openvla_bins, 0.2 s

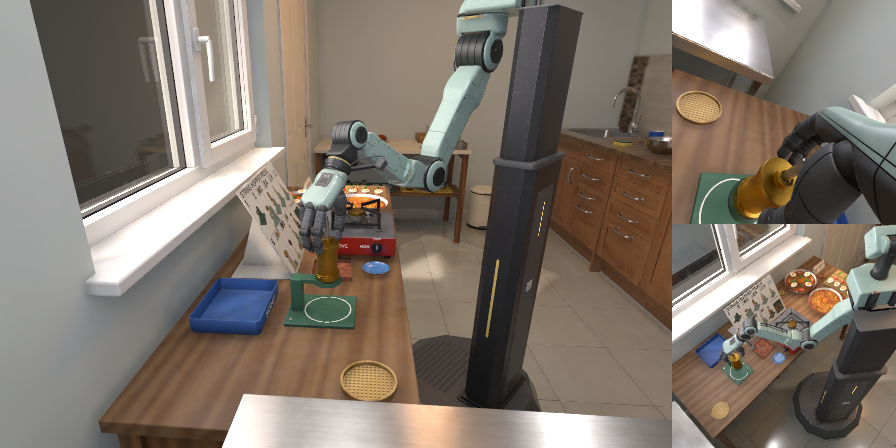R -22 39 944, -1 94 35, -57 28 -77, 68, tips 20 13 149, 30 99 150, 9 99 150, -14 48 79. Base. Camera 561, -1 -94 -35

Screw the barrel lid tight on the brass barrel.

128 128 128 127 74 108 151 128 128 128 128 128 128 128 128 128 128 128 128 128 128 128
